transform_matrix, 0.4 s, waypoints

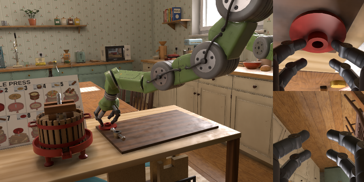R 548 -467 281, 36 -20 -91, 50 86 0, 26, tips 19 -21 146, 18 21 146, -18 21 147, -18 -21 146. L 747 225 43, 47 -4 -88, 10 100 0, 38, tips 18 27 147, 18 -27 146, -18 -27 146, -18 27 147. Base. Camera -209 774 413, 77 -60 -21, -62 -78 -4
right matrix: -0.786 0.502 0.360 0.548 0.459 0.865 -0.205 -0.467 -0.414 0.004 -0.910 0.281; gripper: 0.026; thumb: 0.019 -0.021 0.146; index: 0.018 0.021 0.146; middle: -0.018 0.021 0.147; ring: -0.018 -0.021 0.146
left matrix: -0.879 0.099 0.466 0.747 0.088 0.995 -0.044 0.225 -0.468 0.002 -0.884 0.043; gripper: 0.038; thumb: 0.018 0.027 0.147; index: 0.018 -0.027 0.146; middle: -0.018 -0.027 0.146; ring: -0.018 0.027 0.147
base: 0.000 0.000 0.000

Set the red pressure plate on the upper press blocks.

right matrix: -0.787 0.502 0.359 0.548 0.458 0.865 -0.205 -0.467 -0.414 0.003 -0.910 0.280; thumb: 0.019 -0.021 0.147; index: 0.018 0.022 0.147
left matrix: -0.879 0.099 0.466 0.747 0.088 0.995 -0.044 0.225 -0.468 0.003 -0.884 0.043; gripper: 0.013; thumb: 0.018 0.019 0.146; index: 0.018 -0.021 0.146; middle: -0.018 -0.021 0.146; ring: -0.018 0.019 0.146
